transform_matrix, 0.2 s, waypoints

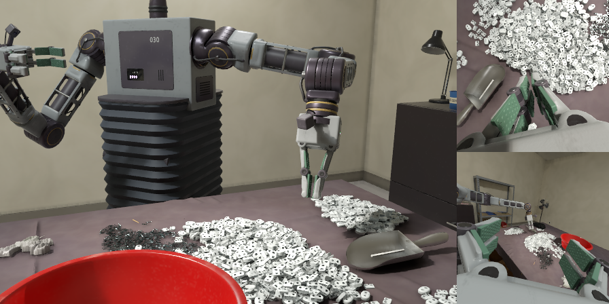R 499 -29 357, 0 100 -7, 99 -1 -12, 112. L 511 661 113, 31 -1 -95, 9 -100 4, 8. Camera 1315 835 383, -89 -39 -23, -41 91 0
right matrix: 0.120 0.993 -0.003 0.499 0.072 -0.006 0.997 -0.029 0.990 -0.120 -0.072 0.357; gripper: 0.112
left matrix: 0.945 0.091 0.313 0.511 0.098 -0.995 -0.005 0.661 0.311 0.036 -0.950 0.113; gripper: 0.008

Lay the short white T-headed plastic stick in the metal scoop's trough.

right matrix: 0.119 0.993 -0.003 0.499 0.071 -0.005 0.997 -0.029 0.990 -0.119 -0.071 0.357
left matrix: 0.939 -0.058 0.338 0.525 -0.047 -0.998 -0.041 0.706 0.340 0.023 -0.940 0.111; gripper: 0.006
